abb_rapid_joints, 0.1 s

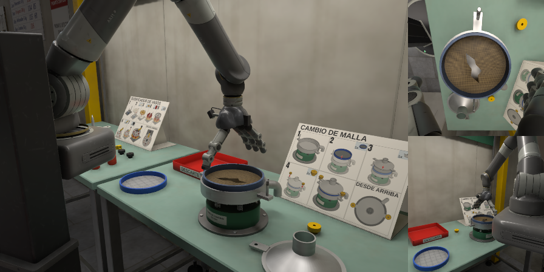R joints 77 32 36 116 -41 46 -11, 398 -350 209, 2 -1 -100, 92 -40 2, 152, tips 0 -120 156, 30 117 161, 0 118 161, -30 119 160. Torso joints 865. Base. Camera -536 -652 542, 89 38 -25, 39 -92 -2
MoveAbsJ [76.5,32.5,36.1,115.6,-41.0,46.2,-10.7], vmax, fine, tool0;
g_MoveTo 152.3;
Set_thumb [0.0,-119.6,155.9];
Set_index [30.3,116.9,160.9];
Set_middle [0.0,118.3,160.6];
Set_ring [-30.3,118.5,160.2];
Set_torso [865.0];
Set_base [0.0,0.0,0.0];

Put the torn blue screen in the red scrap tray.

MoveAbsJ [76.1,33.0,35.7,115.7,-41.2,45.5,-10.2], vmax, fine, tool0;
Set_thumb [0.0,-119.9,155.7];
Set_index [30.3,117.7,160.1];
Set_middle [0.0,118.9,160.1];
Set_ring [-30.3,119.1,159.9];
Set_base [0.1,0.0,0.0];
